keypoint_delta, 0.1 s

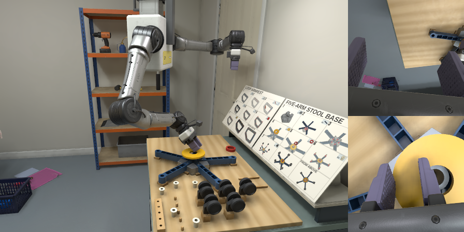R 122 471 1008, 62 75 -24, -37 0 -93, 33. L 362 94 1327, 0 100 0, -20 0 -98, 94. Base. Camera 1406, 0 29 96, 100 -1 0

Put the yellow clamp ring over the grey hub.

R500502500489498468512498529 L500500500 B500500500
